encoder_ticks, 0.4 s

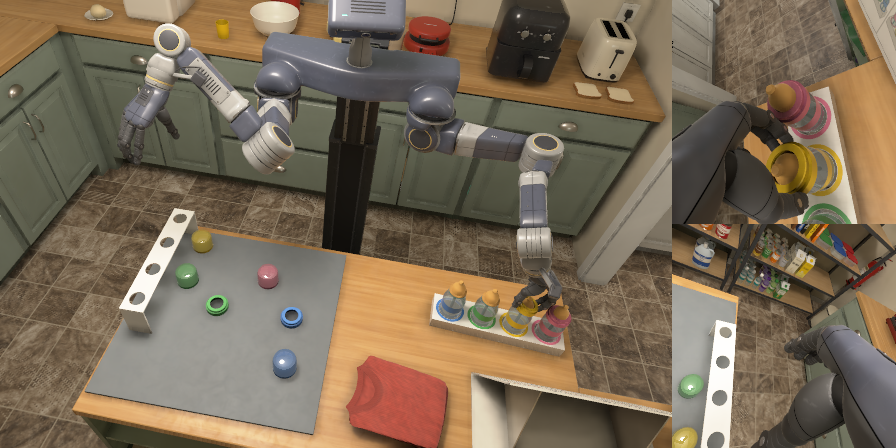R joints -8 108 46 96 -77 -115 -57, 400 -413 405, 0 0 -100, 91 -42 0, 96, tips 15 -12 123, 21 106 124, 4 106 125, -13 107 122, -28 104 102. L joints 72 94 -93 76 72 -97 111, 447 528 135, 6 -20 -98, 30 -93 21, 50, tips 15 -13 124, 24 -77 125, 6 -78 125, -10 -43 56, -22 -42 51. Torso joints 612. Base. Camera 1198 104 1113, -68 -7 -73, -17 98 7
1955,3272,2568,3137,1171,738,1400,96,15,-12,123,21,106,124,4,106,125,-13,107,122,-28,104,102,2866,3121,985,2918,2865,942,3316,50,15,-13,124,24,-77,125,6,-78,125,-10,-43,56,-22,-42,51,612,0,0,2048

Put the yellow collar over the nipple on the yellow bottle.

1955,3272,2567,3137,1171,737,1400,96,15,-12,123,21,106,124,4,106,125,-13,107,122,-28,104,102,2816,3130,932,2948,2793,907,3391,35,19,-46,116,22,-60,122,6,-61,120,-10,-43,56,-22,-42,51,612,0,0,2048
